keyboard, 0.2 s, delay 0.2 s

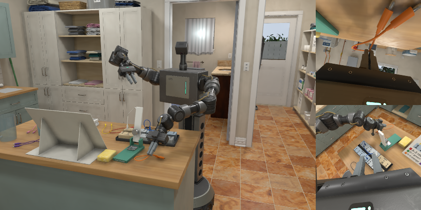R -162 266 1635, 47 68 -57, -77 1 -64, 22. L -41 566 1200, -40 56 -73, 88 0 -48, 3. Base. Camera 631, 0 25 97, 100 0 0

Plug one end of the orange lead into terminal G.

L> d22 r42 w23 k6 j3
